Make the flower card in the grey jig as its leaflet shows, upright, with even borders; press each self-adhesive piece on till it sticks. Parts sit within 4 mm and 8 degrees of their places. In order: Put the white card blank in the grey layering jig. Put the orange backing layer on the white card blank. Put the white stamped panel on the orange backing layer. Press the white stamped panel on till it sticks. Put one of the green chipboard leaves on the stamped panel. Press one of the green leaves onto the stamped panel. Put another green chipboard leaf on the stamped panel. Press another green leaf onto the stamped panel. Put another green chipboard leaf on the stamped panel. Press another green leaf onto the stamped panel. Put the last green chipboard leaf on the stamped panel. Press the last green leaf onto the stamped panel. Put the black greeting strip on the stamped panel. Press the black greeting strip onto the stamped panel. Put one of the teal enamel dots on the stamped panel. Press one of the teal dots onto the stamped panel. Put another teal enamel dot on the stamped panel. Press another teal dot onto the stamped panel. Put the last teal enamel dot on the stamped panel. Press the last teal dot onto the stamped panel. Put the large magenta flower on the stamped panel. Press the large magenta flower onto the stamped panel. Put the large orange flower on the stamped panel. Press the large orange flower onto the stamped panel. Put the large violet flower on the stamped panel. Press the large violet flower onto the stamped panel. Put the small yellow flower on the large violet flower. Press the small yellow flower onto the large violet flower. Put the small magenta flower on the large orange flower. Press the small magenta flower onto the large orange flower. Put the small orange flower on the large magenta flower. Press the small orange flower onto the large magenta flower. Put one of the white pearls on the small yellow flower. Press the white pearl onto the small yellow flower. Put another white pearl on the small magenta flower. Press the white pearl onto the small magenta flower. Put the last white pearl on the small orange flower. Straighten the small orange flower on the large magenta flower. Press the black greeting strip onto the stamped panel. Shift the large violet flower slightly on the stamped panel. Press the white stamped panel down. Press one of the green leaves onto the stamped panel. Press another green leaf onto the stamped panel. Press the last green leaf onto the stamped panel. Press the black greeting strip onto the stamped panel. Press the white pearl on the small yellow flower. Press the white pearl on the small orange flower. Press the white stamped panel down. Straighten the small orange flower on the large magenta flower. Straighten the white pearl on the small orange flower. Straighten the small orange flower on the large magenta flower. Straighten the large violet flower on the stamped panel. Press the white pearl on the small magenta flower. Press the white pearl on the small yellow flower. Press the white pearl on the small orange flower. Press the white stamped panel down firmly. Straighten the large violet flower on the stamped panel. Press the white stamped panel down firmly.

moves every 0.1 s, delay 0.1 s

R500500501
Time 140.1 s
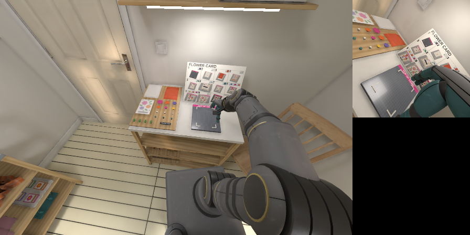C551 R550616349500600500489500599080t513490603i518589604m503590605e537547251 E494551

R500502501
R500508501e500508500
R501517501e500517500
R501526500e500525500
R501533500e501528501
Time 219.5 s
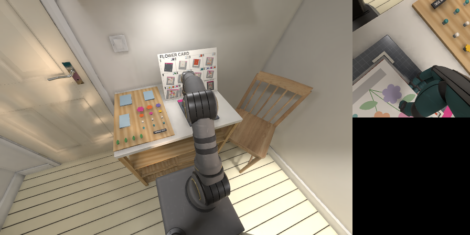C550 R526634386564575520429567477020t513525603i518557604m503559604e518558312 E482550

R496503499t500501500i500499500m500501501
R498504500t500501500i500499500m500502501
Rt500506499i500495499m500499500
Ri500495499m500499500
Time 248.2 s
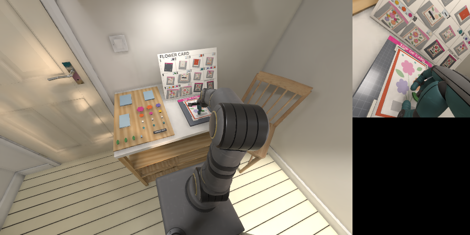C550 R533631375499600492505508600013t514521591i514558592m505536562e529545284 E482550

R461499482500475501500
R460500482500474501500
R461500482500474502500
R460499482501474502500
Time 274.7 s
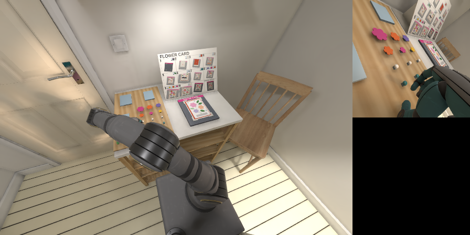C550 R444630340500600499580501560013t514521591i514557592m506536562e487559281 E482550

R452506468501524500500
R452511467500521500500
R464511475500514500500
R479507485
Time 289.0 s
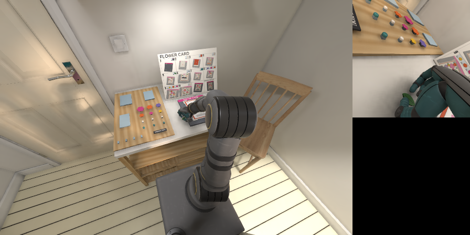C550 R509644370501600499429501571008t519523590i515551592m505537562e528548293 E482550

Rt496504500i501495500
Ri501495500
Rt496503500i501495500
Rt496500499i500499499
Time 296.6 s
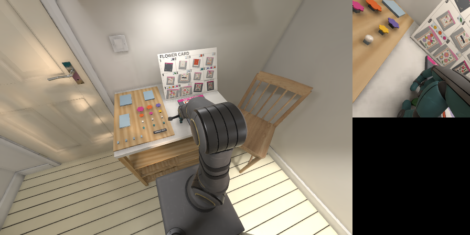C550 R507643370500600500494500600013t514521590i515556591m506536559e520546285 E482550

R500491501t500500501m500500502
R501489501
R501491500
Rm499500501
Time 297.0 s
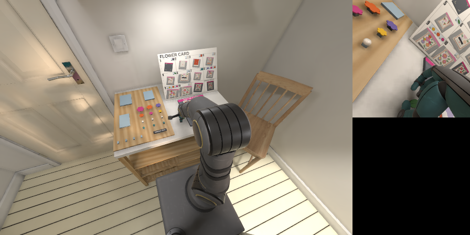C550 R507641370500600500494500600013t514521591i514558591m506536562e521545284 E482550

hold
hold
hold
R502501501500494500500
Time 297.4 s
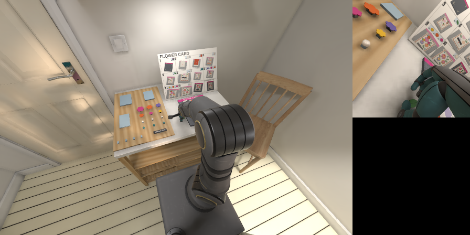C550 R507640370500600500494500600013t514521591i514558591m505536562e522545283 E482550

R503501502501488500500
R506500503501484501500
R507500503502482501500
R507499504502481501500
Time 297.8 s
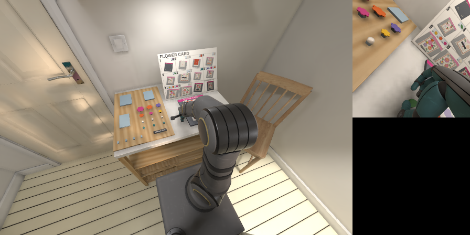C550 R508641370500600500482500598013t514521591i514558591m505536562e524545284 E482550

R507499504503479501500
R507499505503477501500
R507500505503477501500
R506502505503480501500
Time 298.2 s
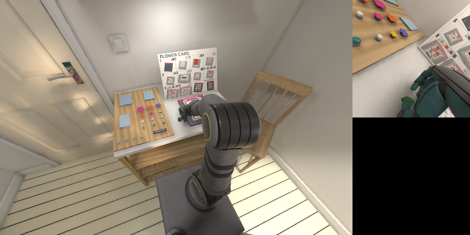C550 R510641371499600501464498593013t514521591i514558591m505536562e526545286 E482550

R505505504502485501500
R503509502e503503512
R502509502
hold
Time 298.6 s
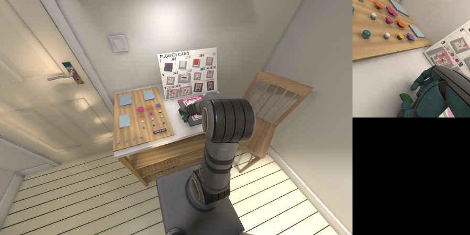C550 R511642372498600503447496585013t514521591i514558591m505536562e526546290 E482550

Rt499500500
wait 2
Rt498500500
hold
Rt499505500i500495500
hold
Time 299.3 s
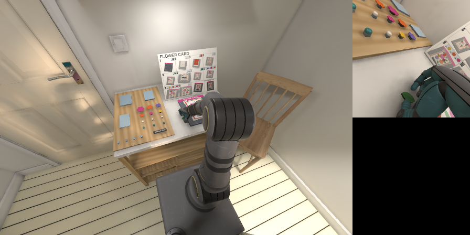C550 R512643372498600503446496584013t515521590i514558591m505536562e527547291 E482550

hold
Ri500495500
hold
Rt499497501i501495501
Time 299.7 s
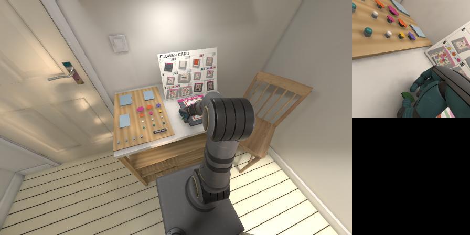C550 R512644372498600504446496584007t516525590i515553591m505536562e527547291 E482550

Ri501495500
Ri501495500
R501502500i500495500
Ri500496500
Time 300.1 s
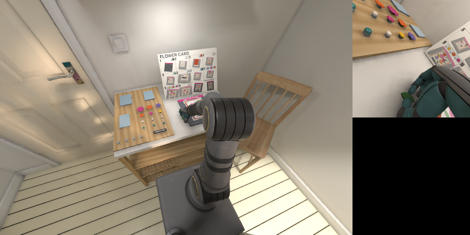C550 R512643372497600504446495584006t516524590i516548591m505536562e527547291 E482550

Rt499501500i500499499
Rt499504499i500497498m501500498
Rm501500497
hold
Ri501496498m500500497
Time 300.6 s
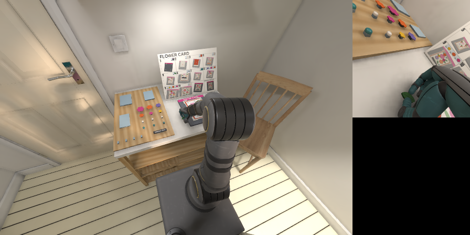C550 R512643372497600504446495584004t515525590i515548591m506536560e527547291 E482550

hold
hold
R500500501m500500497
R500497501
R500495501
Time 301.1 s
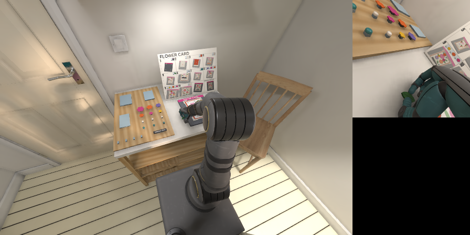C550 R512643372497600504446495584004t515525590i516548592m506536557e527547291 E482550

R500494501i500495498m500501498
R501495500t499500500i500496499m500501499
Rm500500501
hold
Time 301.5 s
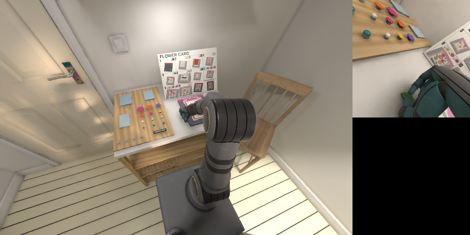C550 R512642372497600504446496584004t515525590i515548592m506537555e527546290 E482550

Ri501498499
Rt500501499m500500501
hold
R500499501t500503499i500496499m500500501
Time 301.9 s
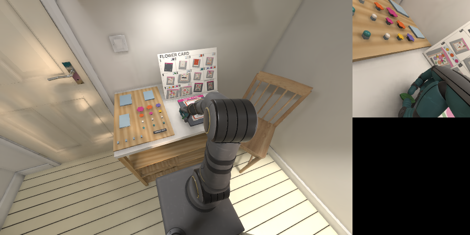C550 R512642372497600504446496584004t515525591i516547592m506537556e527546290 E482550

R500496501
R500493501
R500490501
R501490501500501500500
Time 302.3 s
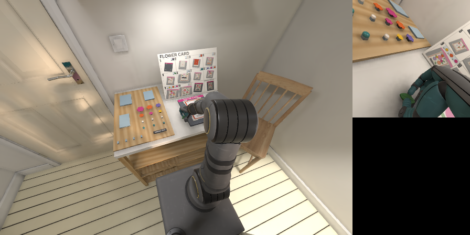C550 R512641372497600504446496584004t515525591i515547593m506537557e527546289 E482550

R504491505500505500500
R508494509500511500500
R511496514500516500500
R513498516500519500500
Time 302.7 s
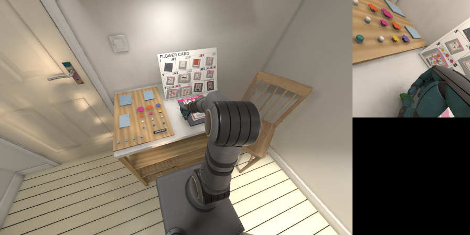C550 R513638373497600504450496587004t515525591i515547593m506537557e527546288 E482550

R514499517500520500500
R514499516501520500500
R514499516500520499500
R514499516500520499500
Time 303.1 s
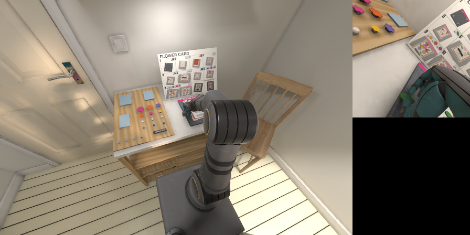C550 R517638378498600504469496595004t515525591i515547593m506537557e527546289 E482550

R514499517500520500500
R514500517501520500500
R514499517501520500500
R514499517501520500500
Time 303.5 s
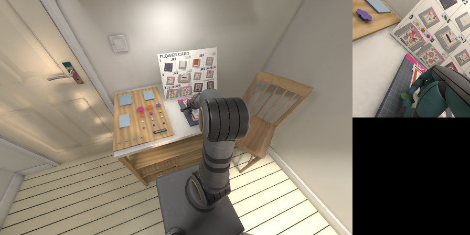C550 R521637383499600504491496599004t515525591i515547593m506537557e524547291 E482550

R514499517500521500500
R514499516500520500500
R510499512500514499500
R506498507501508499500
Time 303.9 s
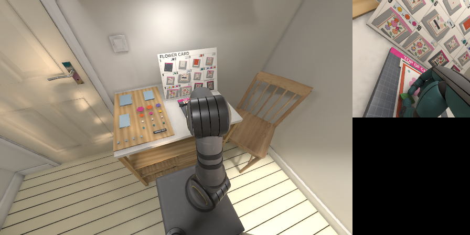C550 R526638388500600504513496599004t515525591i515547593m506537557e517549295 E482550

hold
hold
hold
hold
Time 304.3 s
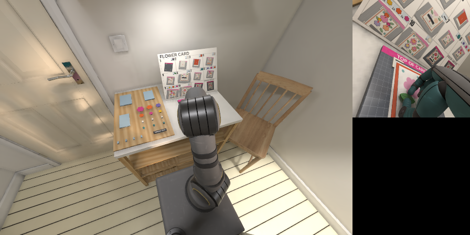C550 R527637390501600504519495598004t515525591i515547593m506537557e513550296 E482550

R501504501500502500500
R501508501500503500500t501502499i501497498
Rt500501499i500499499
Rt500499500i500501500
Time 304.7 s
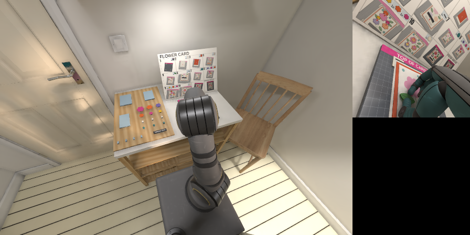C550 R527638390501600505521495598004t515525591i515547593m506537557e512551296 E482550

R501502500t500498500i500502500
Rt500497500i500502500
Rt499497500i499503500
Rt499495500i499508500m500500502
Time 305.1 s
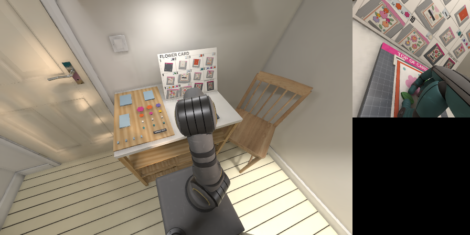C550 R528639390501600504522495597007t515523591i515548593m506537557e512551297 E482550

Rt499497500i499508500m500500503
Ri500506499m500500504
Ri500502499
Rm500500502
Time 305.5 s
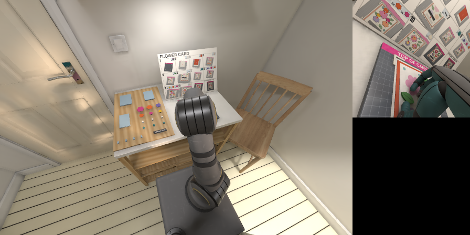C550 R528639390501600504522495597014t514519591i515556592m506537560e512551297 E482550

Rm500500502
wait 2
R499497498497500501500
R498494494494500502500
R497495490490500502500t500501500
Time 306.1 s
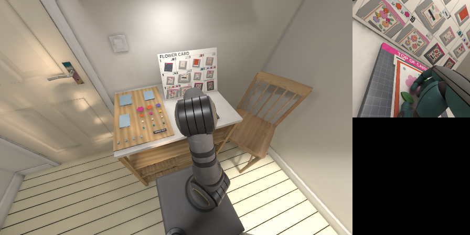C550 R527639389501600503522497597014t514519591i515556592m506537563e512551297 E482550

R497499488489500503500t501502500
R498504490491500502500t501503500
R499507494
R500506498
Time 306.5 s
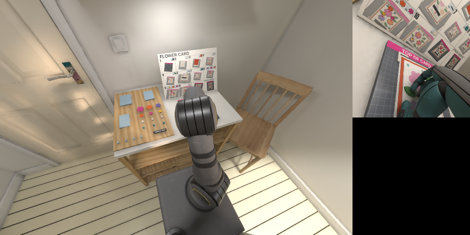C550 R526639386498600493522507597012t515521591i515556591m506537563e512551296 E482550

hold
R500505499
hold
Ri499501502
hold
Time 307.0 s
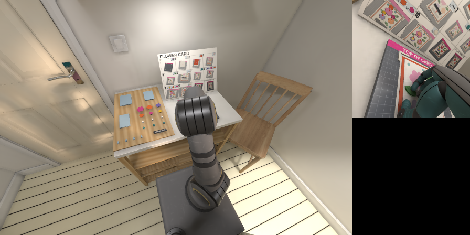C550 R526639386498600493522507597011t515522591i515556590m506537563e512551297 E482550

hold
R495489494t499498500i499504503
R487476488499499500500i498505503
R472471477500494500500
R460476466501489500500i500501499
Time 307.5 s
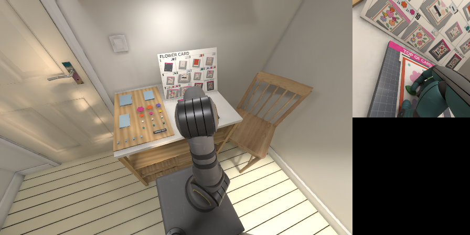C550 R527637382498600492522508597014t514521591i514559593m506537563e514551291 E482550

R456487462501487500500i500499499e537485462
R458497463501486500500e557489475
R461502466501486501500i500499499e565495487
R458503465502484501500e562500493
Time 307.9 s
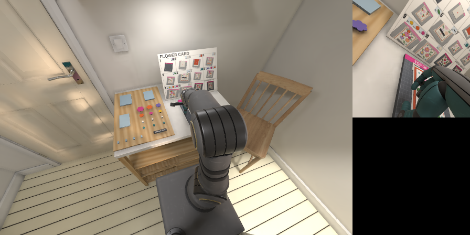C550 R513630374500600494510506599015t514520591i514559592m506537563e522545282 E482550

R452500460503482501500e550503492
R446497455504479500500e537504490
R442497452504478500500e525503491
R442502451504480500500e511501494
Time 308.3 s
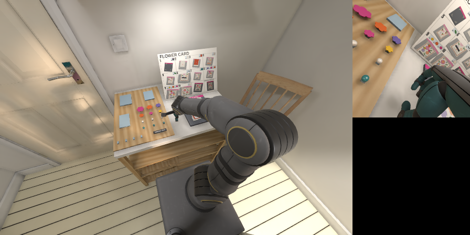C550 R500632359500600496491504600015t514520591i514559591m506537563e540546276 E482550

R443509452503483501500e496499497
R456511462502488501500
R473509476
hold
